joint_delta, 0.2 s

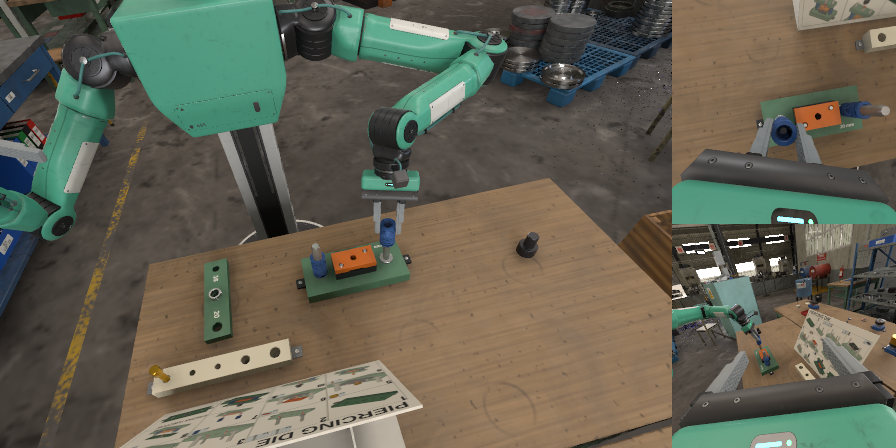R joints 27 38 16 122 -74 81 -24, 500 -272 418, 37 91 -16, 93 -38 2, 110. L joints 58 69 -65 127 -114 76 37, 507 301 144, 32 -12 -94, -34 -94 0, 33. Torso joints 698. Base. Camera 963 132 697, -67 9 -74, 21 97 -8

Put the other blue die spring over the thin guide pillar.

L471496487490466472502490 B500500500
